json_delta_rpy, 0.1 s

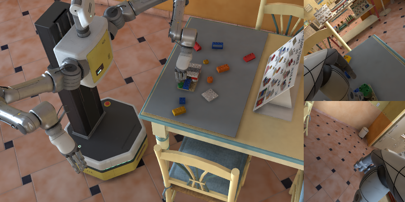R 371 -621 284, 0 0 -100, 90 -43 0, 104, tips 9 -10 133, 25 112 135, 7 113 135, -11 113 131. L 537 97 86, 0 -1 -100, -9 100 -1, 20, tips 14 -25 134, 16 -76 135, 7 -47 80, -11 -43 71. Base. Camera 1070 -1174 1608, -31 55 -78, 91 41 -7

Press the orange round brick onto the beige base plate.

{"left": {"position": {"x": 8.6, "y": 6.0, "z": 7.4}, "rotation": {"roll": 0.1, "pitch": 0.1, "yaw": 1.5}, "grip": 0.23, "thumb": {"thumb_x": -1.3, "thumb_y": 3.7, "thumb_z": 0.0}, "index": {"index_x": 0.1, "index_y": -4.3, "index_z": 0.0}}}
